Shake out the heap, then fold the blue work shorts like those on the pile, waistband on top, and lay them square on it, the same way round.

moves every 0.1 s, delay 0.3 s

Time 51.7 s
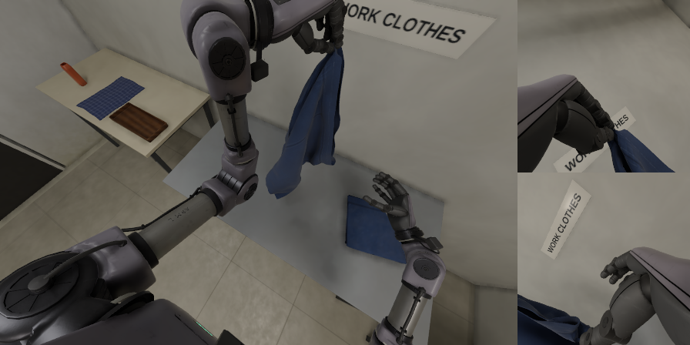C563 R591625301425500566566500575084t515497624i525596626m505597625r485597622l462592608e568646183 L535543340571565527440576477000t514462623i521450626m505451625r489453622l472451609e486607298 E531563

hold
hold
hold
hold
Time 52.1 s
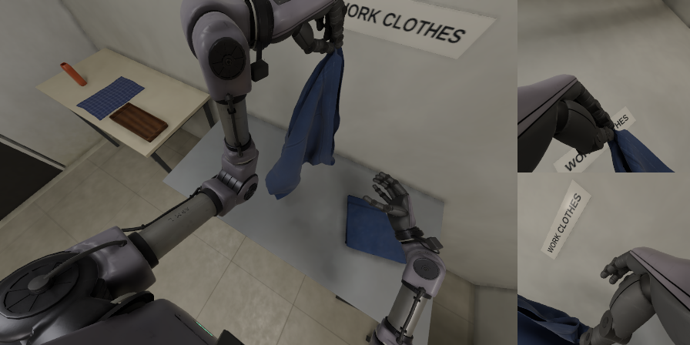C563 R591625301425500566566500575084t515497624i525596626m505597625r485597622l462592608e568646183 L535543340571565527440576477000t514462623i521450626m505451625r489453622l472451609e486607298 E531563

hold
hold
hold
hold
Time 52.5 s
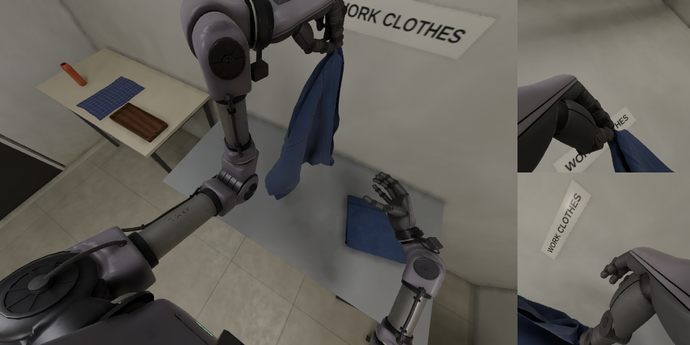C563 R591625301425500566566500575084t515497624i525596626m505597625r485597622l462592608e568646183 L535543340571565527440576477000t514462623i521450626m505451625r489453622l472451609e486607298 E531563

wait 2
R496499506499498499500t500505500i500498500m500496500r500497500l501497501
R491499513499495498500t500507500i500496500m500495500r500495500
R486499520498492497500m500495500
R482499524497491496500i500496500m500495500r500495500
R479499525497490496500i500496500m500497500
R477499524497490496500t500505501i500499500m500499500
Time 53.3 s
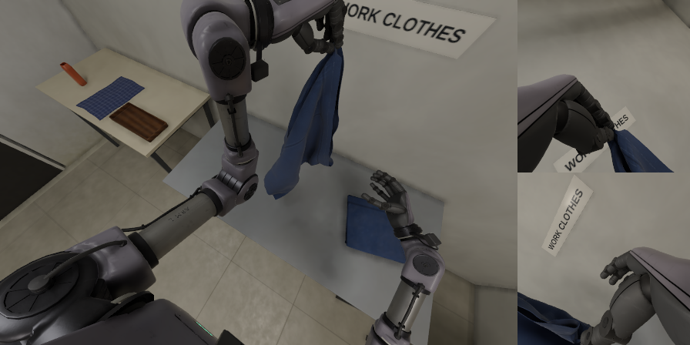C563 R588625305422502563563500578076t515502624i525594626m505593625r485593622l464587610e567646190 L535543340571565527440576477000t514462623i521450626m505451625r489453622l472451609e486607298 E531563

R476500522497490495500t500501500i500498500m500499500
R475500520497490495500
R474500519498494497500t500498500
R472502517499497499500
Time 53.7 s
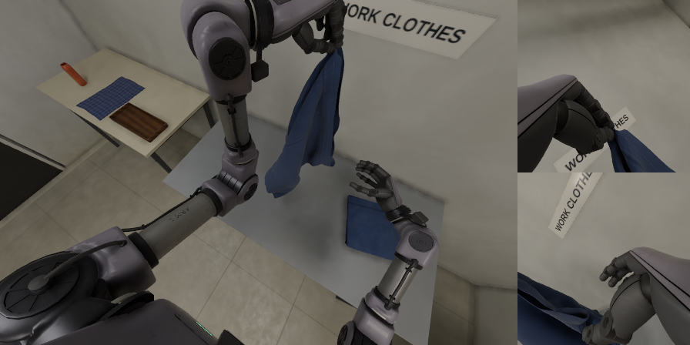C563 R579625315414510550550500586069t515506624i524590626m505590625r485589622l464586610e562644206 L535543340571565527440576477000t514462623i521450626m505451625r489453622l472451609e486607298 E531563

R470504515
R472505513
R477504510
R483503507
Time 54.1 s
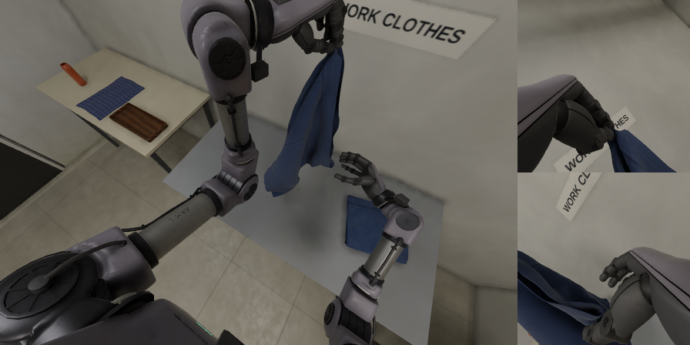C563 R567626322410513542543501590070t515504624i524589626m505589625r485589622l464586610e552644216 L535543340571565527439576477000t514462623i521450626m505451625r489453622l472451609e486607298 E531563

R491502504
hold
hold
hold
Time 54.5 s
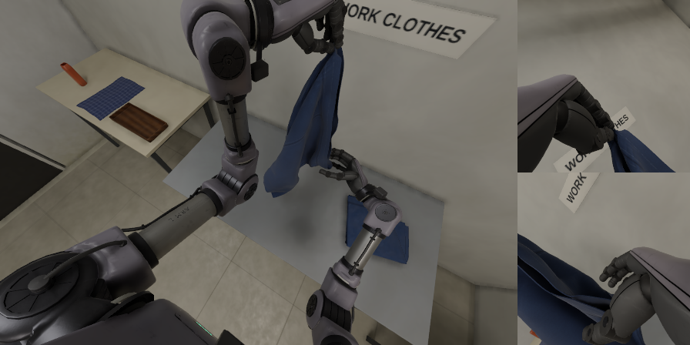C563 R557627326411514542543500590070t515504625i524589626m505589625r485589622l464586610e544644219 L535543340571565527439576477000t514462623i521450626m505451625r489453622l472451609e486607298 E531563

hold
hold
hold
hold
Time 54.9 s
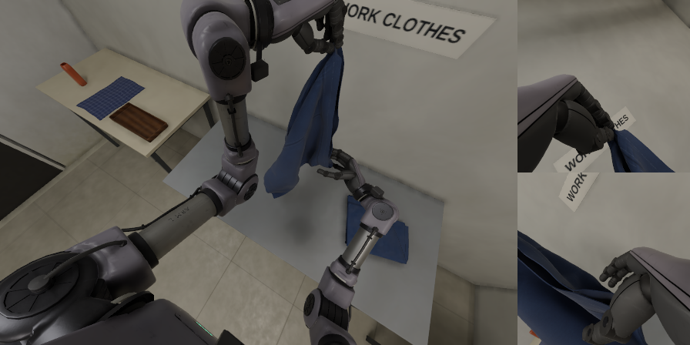C563 R557627326411514542543500590070t515504625i524589626m505589625r485589622l464586610e544644219 L535543340571565527440576477000t514462623i521450626m505451625r489453622l472451609e486607298 E531563

hold
hold
hold
hold
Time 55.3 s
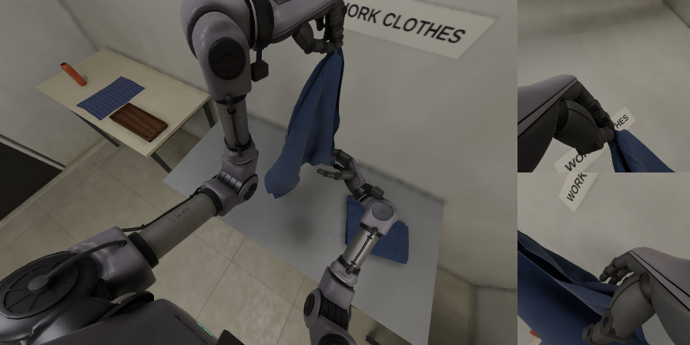C563 R557627326411514543543500590070t515504625i524589626m505589625r485589622l464586610e544644219 L535543340571565527440576477000t514462623i521450626m505451625r489453622l472451609e486607298 E531563

hold
hold
hold
hold
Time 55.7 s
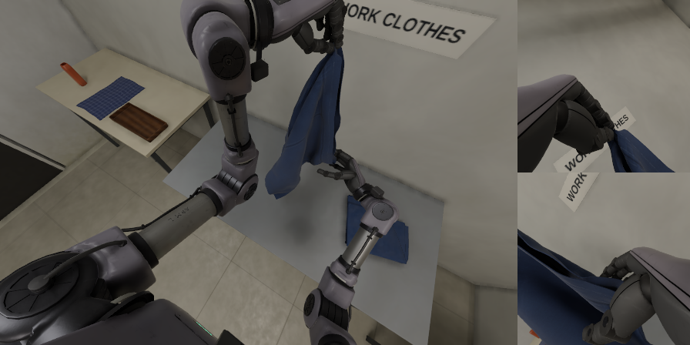C563 R557627326411514543543500590070t515504625i524589626m505589625r485589622l464586610e544644219 L535543340571565527440576477000t514462623i521450626m505451625r489453622l472451609e486607298 E531563

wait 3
Rt500502500i500499500m500498500r500498500l500500499
Rt500504500i500496500m500495500r500495500l501497500
Rt500504500m500495500l500498499
Rt500504500i500496500m500495500r500495500l500500499
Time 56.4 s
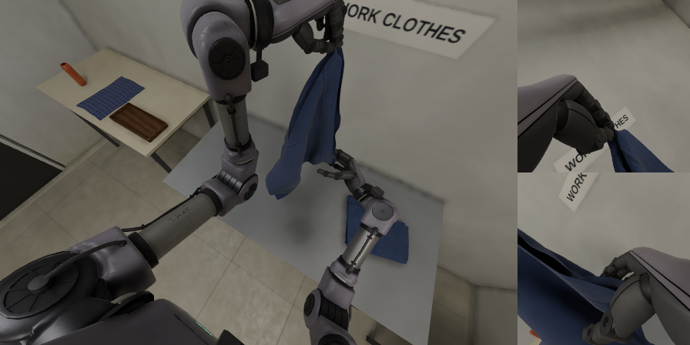C563 R557627326411514543543500590070t515504625i524589626m505589625r485589622l464586610e544644219 L535543340571565527440576477000t514462623i521450626m505451625r489453622l472451609e486607298 E531563

Rt500504500i500496500m500495500r500495500
Rt500504500i500496500m500495500r500495500l500498499
Rt500504500i500496500m500495500r500495500l501497500
Rt500504500i500495500m500495500r500495500l501496500
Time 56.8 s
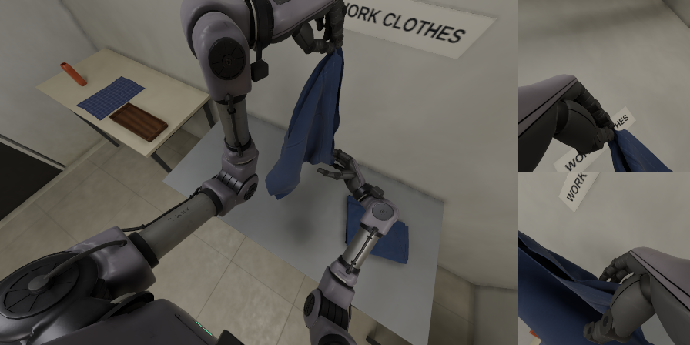C563 R557627326411514542543500590060t515509625i524585626m505583625r486584622l464583610e544644219 L535543340571565527440576477000t514462623i521450626m505451625r489453622l472451609e486607298 E531563

Rt500504500i500495500m500495500r500495500l501496500
Rt500504500i500495500m500495500r500495500l501496500
Rt500504500i499494500m500495500r500495500l501496500
Rt500504500i499494500m500495500r500495500l501496500
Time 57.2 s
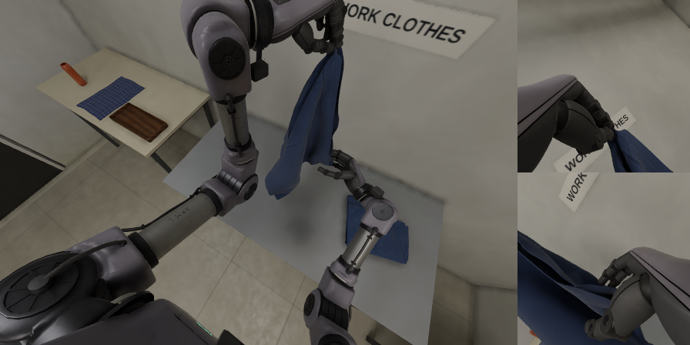C563 R557627326411514543543500590050t515513625i523579626m505577625r486578622l465580610e544644219 L535543340571565527440576477000t514462623i521450626m505451625r489453622l472451609e486607298 E531563

Rt500504500i499494500m500495500r500495500l501496500
Rt500505500i499494500m500495500r500495500l501496500
Rt500505500i499494500m500495500r500495500l501496500
Rt499505500i499494500m500495500r500495500l501495500
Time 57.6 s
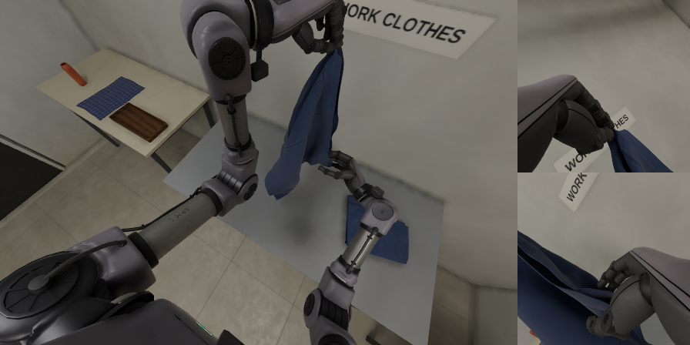C563 R557627326411514543543500590039t515518625i523572626m505571625r487571622l466574610e544644219 L535543340571565527440576477000t514462623i521450626m505451625r489453622l472451609e486607298 E531563

Rt499505500i499494500m500495500r500495500l501495500
Rt500505500i499494500m500495500r500495500l501495500
Rt500505500i499493500m500495500r500495500l501495500
Rt500506500i499493500m500495500r500495500l501494500
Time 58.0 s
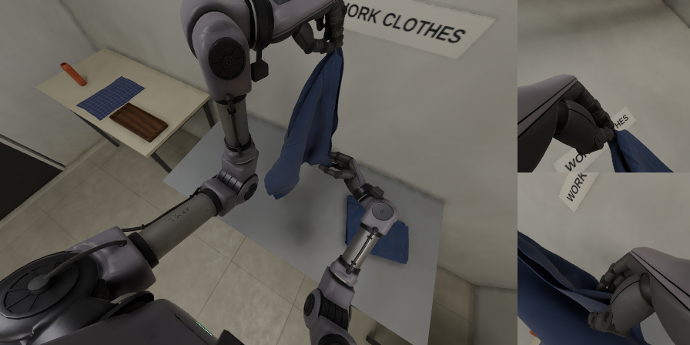C563 R557627326411514543543500590026t515523625i522565626m505565625r488565622l467569610e544644219 L535543340571565527440576477000t514462623i521450626m505451625r489453622l472451609e486607298 E531563

Rt500506500i499493500m500495500r500495500l501494500
Rt500506500i499493500m500495500r500495500l501494500
Rt500506500i499493499m500495500r500495500l501494500
Rt500506500i499492498m500494500r500495500l501494500
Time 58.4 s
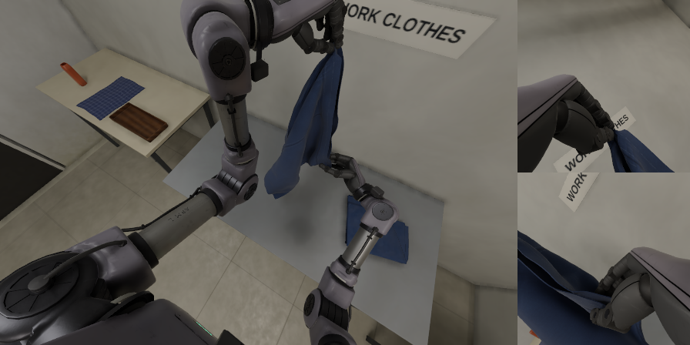C563 R557627326411514543543500590013t515530625i521557626m505559625r488559622l469562610e544644219 L535543340571565527440576477000t514462623i521450626m505451625r489453622l472451609e486607298 E531563

Rt500506500m500494500r500495500l501494500
Rt500507500m500494500r500494500l501494500
Rt500509499m500494499r501494500l501494500
Rt501513496i499493497m500496498
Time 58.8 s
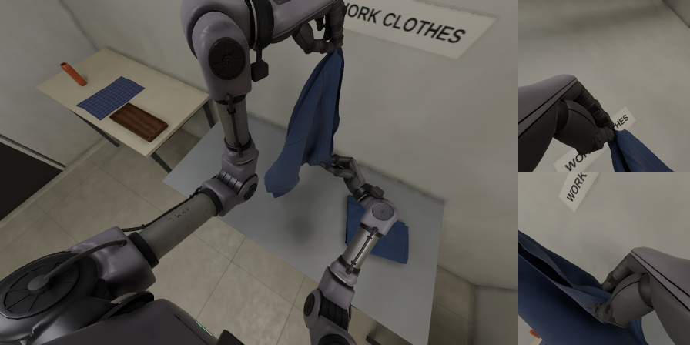C563 R557627326411514543543500590002t515535625i521551626m505553626r489553622l470555610e544644219 L535543340571565527440576477000t514462623i521450626m505451625r489453622l472451609e486607298 E531563

Rt503528489i499485494m500492496
R501499499500500499500t506540479i498477489m500488493
R504497498500500497500t506543476i498475487m500486492 L500500501
R507495496501501495500 L499502502500499500500
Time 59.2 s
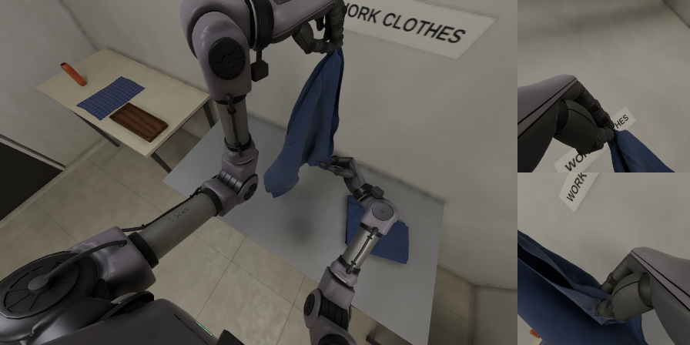C563 R557627326411514542543500590000t514536626i521551626m505551627r489547622l472549610e544644219 L535543340571565527440576477000t514462623i521450626m505451625r489453622l472451609e486607298 E531563

R511492495501501493500 L498503502500498500500
R514490493500501492500 L497504502499497501500
R517487492501501490500 L497504503499496501500
R518485491501501488500 L497505503499496501500
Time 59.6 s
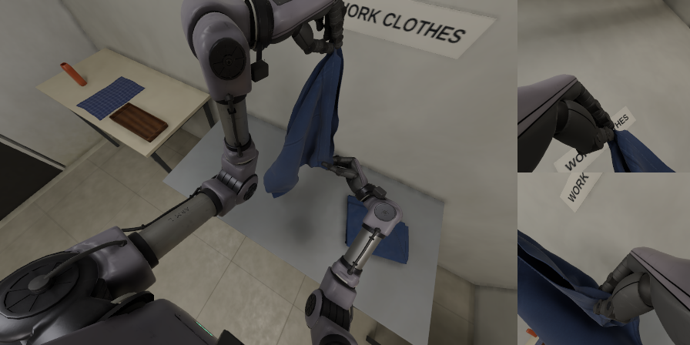C563 R560626325412518543544498590000t514538625i521550626m505550626r489547622l472548610e546644218 L535544341571565528440576477000t514462623i521450626m505451625r489453622l472451609e486608297 E531563

R520483490501501486500 L497506503499496501500
R521481489501502485500 L496507504499495502500
R521480489501502484500 L496507505499494502500
R519480490501501485500 L496507504499494502500
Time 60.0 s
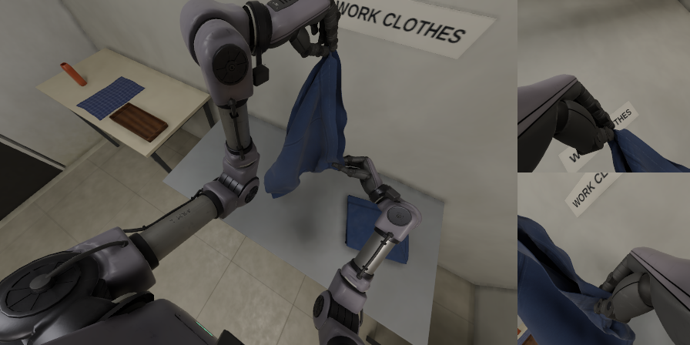C563 R567621321417532545544490589000t514538625i521550626m505550626r489547622l472548610e553643218 L533546342569566530440575472000t514462623i521450626m505451625r489453622l472451609e487609296 E531563

R518480491501501485500 L496507504499495501500
R517478491501502484500 L496507504499495501500
R515479492501502484500 L496507505499495502500
R513479494501502485500 L496507505500495502500
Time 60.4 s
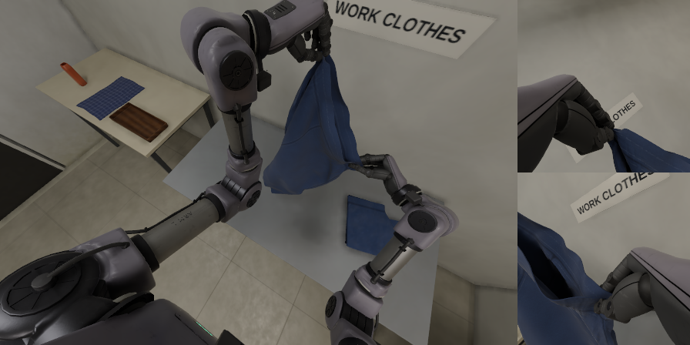C563 R576613317427549547542478588000t514539625i521550626m505550626r489547622l472548610e561640218 L531550344564568535441573466000t514462623i521450626m505451625r489453622l472451609e489610293 E531563

R512478494501503485500 L496507505500495502500
R511478494500504486500 L496507504499494502500
R509479495500505486500 L496506504499494501500
R509477495501507486500 L496507504499495501500
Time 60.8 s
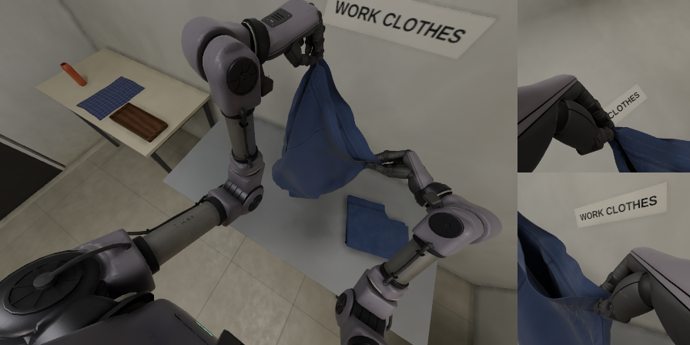C563 R583604314443564551539467586000t514539625i521550626m505550626r489547622l472548610e565637221 L530553346560570539442572461000t514462623i521450626m505451625r489453622l472451609e490611291 E531563

R508477495501507486500t507540478 L495507505499495502500
R508477495500507486500 L496507505499495502500
R507477496500507487500 L496507504499495502500
R507476496501507486500 L496507504499495502500
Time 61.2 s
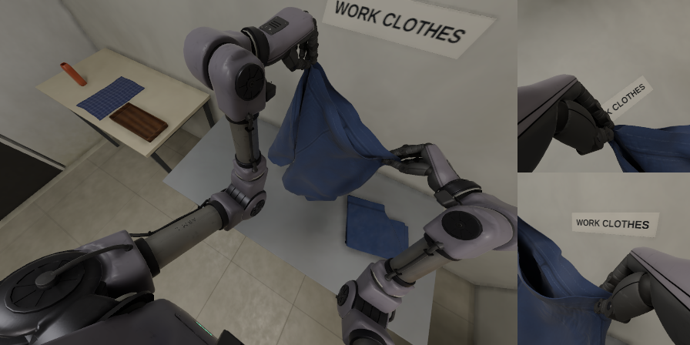C563 R588595311462574555539458582000t514539625i521551626m505550626r489547622l472548610e563633227 L528556348556572542444570455000t514461623i521450626m505451625r489453622l472451609e492613288 E531563

R506475497501507486500 L496507504499494501500
R506476497500507486500 L496507505499494501500
R505475497500507486500 L496507505499495502500
R504476498501507487500 L497507504499495502500
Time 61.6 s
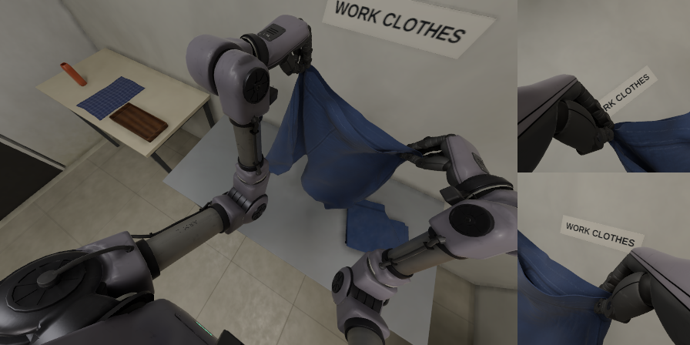C563 R592585309484579559538450578000t514539625i521551626m505550626r489547622l472548610e559628236 L526559350550574545446568450000t514461623i521450626m505451625r489453622l472451609e493614286 E531563

R503476499501507487500 L497506504499495501500
R502479499500506488500 L497506504499496501500
R501482500500505490500 L497505504500496501500
R500484500500505492500 L497504503500497501500
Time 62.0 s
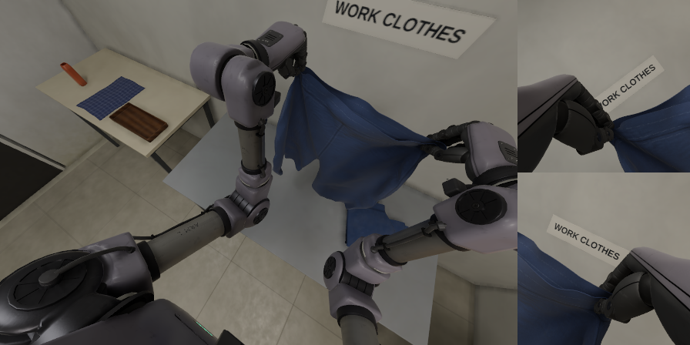C563 R595575308506580560535442573000t514539625i521551626m505550626r489547622l472548610e552621245 L524563352545575548449566445000t514461623i521450626m505451625r489453622l472451609e494615283 E531563

R500488500500504493500 L498503502499498501500
R500491500500502495500 L498502502499498501500
R501495500500501497500
hold
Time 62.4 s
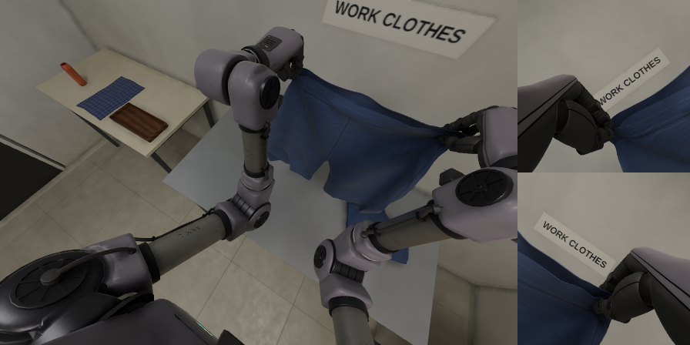C563 R596567308522578559532437571000t514539625i521551626m505550626r489547622l472548610e546616250 L523565353542576549451565442000t514461623i521450626m505451625r489453622l472451609e494615282 E531563

hold
hold
hold
hold
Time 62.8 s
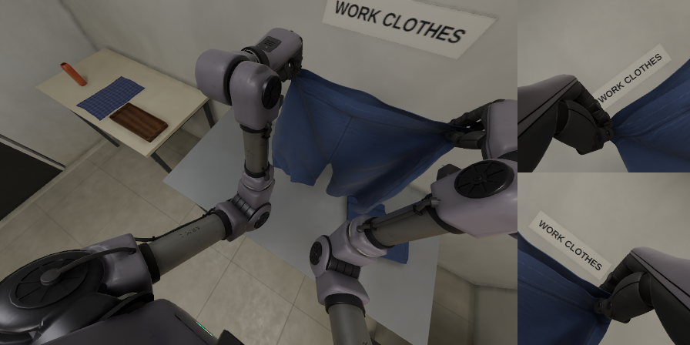C563 R596566308526577559530436570000t514539625i521551626m505550626r489547622l472548610e545616251 L522566354541577549451564441000t514461623i521450626m505451625r489453622l472451609e495615282 E531563

hold
hold
hold
hold
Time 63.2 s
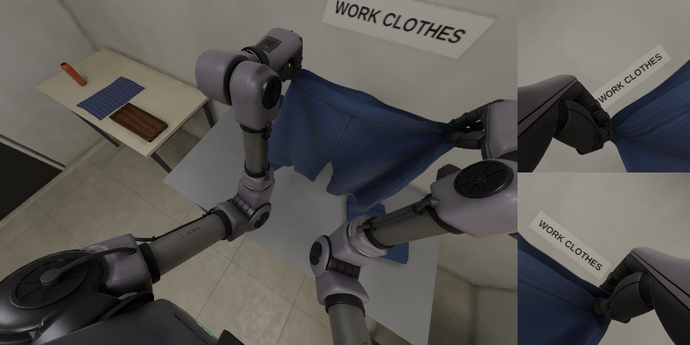C563 R596566308526577559530436570000t514539625i521551626m505550626r489547622l472548610e545616251 L522565354541577549451564441000t514461623i521450626m505451625r489453622l472451609e495615282 E531563

hold
hold
hold
hold
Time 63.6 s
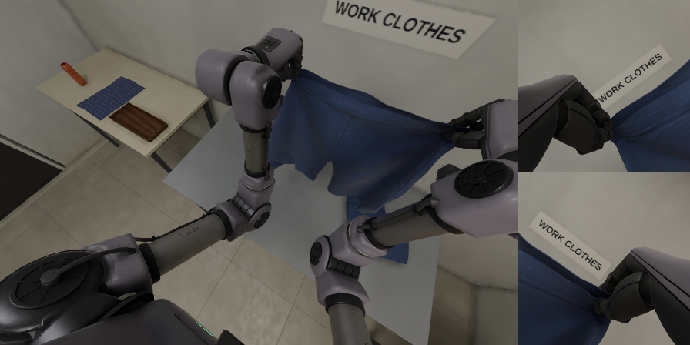C563 R596566308526577559530436570000t514539625i521551626m505550626r489547622l472548610e545616251 L522565354541577549451564441000t514461623i521450626m505451625r489453622l472451609e495615282 E531563

hold
hold
hold
hold
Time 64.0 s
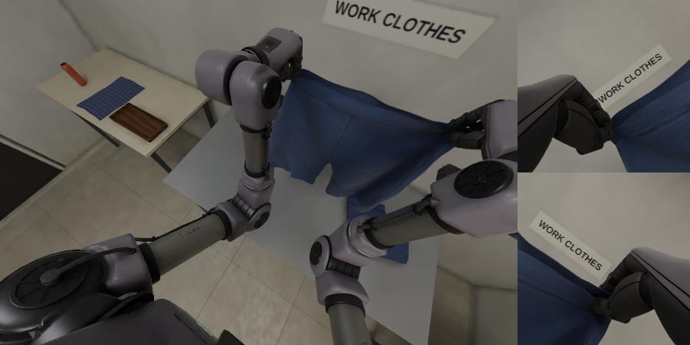C563 R596566308526577559530436570000t514539625i521551626m505550626r489547622l472548610e545616251 L522565354541577549451564441000t514461623i521450626m505451625r489453622l472451609e495615282 E531563

hold
hold
hold
hold
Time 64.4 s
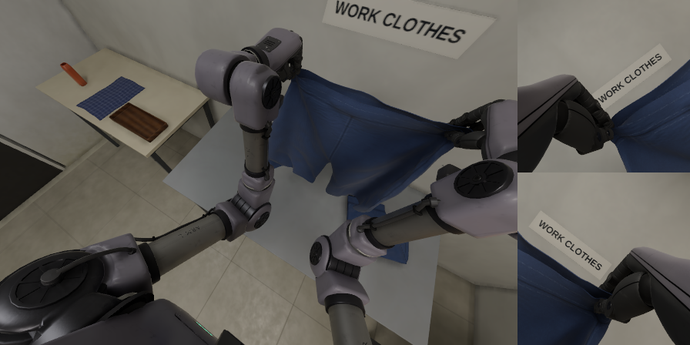C563 R596566308526577559530436570000t514539625i521551626m505550626r489547622l472548610e545616251 L522565354541577549451564441000t514461623i521450626m505451625r489453622l472451609e495615282 E531563

hold
hold
hold
hold
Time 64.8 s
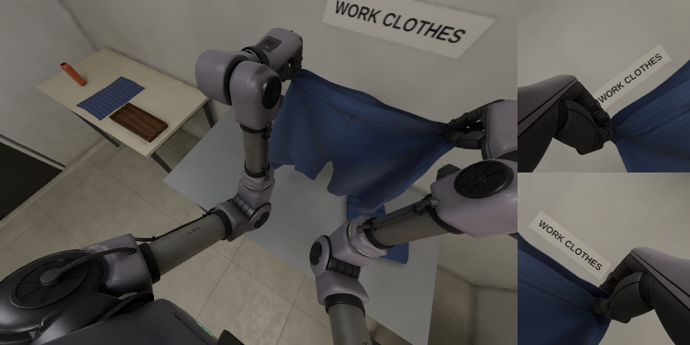C563 R596566308526577559530436570000t514539625i521551626m505550626r489547622l472548610e545616251 L522565354541577549451564441000t514461623i521450626m505451625r489453622l472451609e495615282 E531563

hold
hold
hold
hold
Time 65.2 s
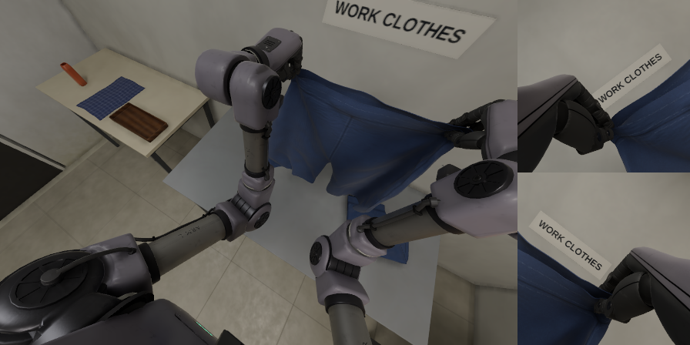C563 R596566308526577559530436570000t514539625i521551626m505550626r489547622l472548610e545616251 L522565354541577549451564441000t514461623i521450626m505451625r489453622l472451609e495615282 E531563

hold
hold
hold
hold
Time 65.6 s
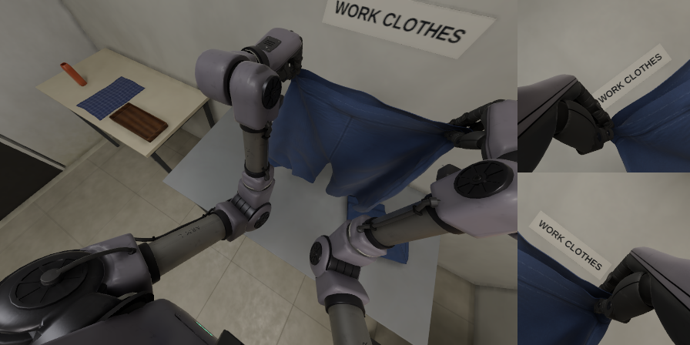C563 R596566308526577559530436570000t514539625i521551626m505550626r489547622l472548610e545616251 L522565354541577549451564441000t514461623i521450626m505451625r489453622l472451609e495615282 E531563

hold
hold
hold
hold
